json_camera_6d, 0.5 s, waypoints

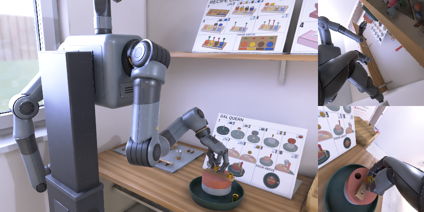R 238 248 1058, 0 97 23, 79 14 -60, 19, tips 17 30 123, 25 65 125, 6 65 124, -13 41 57. L -373 220 1260, 33 -51 79, -89 12 45, 96, tips 17 13 122, 29 -106 123, 6 -107 125, -18 -107 121. Base. Camera 614, 0 -97 -23
{"right": {"position": [0.238, 0.248, 1.058], "rotation": [0.619, -0.184, 0.764, 0.786, 0.143, -0.602], "gripper": 0.019, "thumb": [0.017, 0.030, 0.123], "index": [0.025, 0.065, 0.125], "middle": [0.006, 0.065, 0.124], "ring": [-0.013, 0.041, 0.057]}, "left": {"position": [-0.373, 0.220, 1.260], "rotation": [0.326, 0.849, 0.417, -0.887, 0.122, 0.446], "gripper": 0.096, "thumb": [0.017, 0.013, 0.122], "index": [0.029, -0.106, 0.123], "middle": [0.006, -0.107, 0.125], "ring": [-0.018, -0.107, 0.121]}, "base": [0.000, 0.000, 0.000]}

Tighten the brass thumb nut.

{"right": {"position": [0.238, 0.248, 1.055], "rotation": [0.522, -0.187, 0.832, 0.853, 0.115, -0.510], "gripper": 0.023, "thumb": [0.017, 0.027, 0.124], "index": [0.025, 0.068, 0.125], "middle": [0.006, 0.067, 0.124], "ring": [-0.013, 0.041, 0.058]}, "left": {"position": [-0.373, 0.221, 1.260], "rotation": [0.326, 0.848, 0.417, -0.887, 0.122, 0.446], "gripper": 0.096, "thumb": [0.017, 0.013, 0.122], "index": [0.029, -0.106, 0.124], "middle": [0.006, -0.107, 0.125], "ring": [-0.018, -0.107, 0.121]}, "base": [0.000, 0.000, 0.000]}
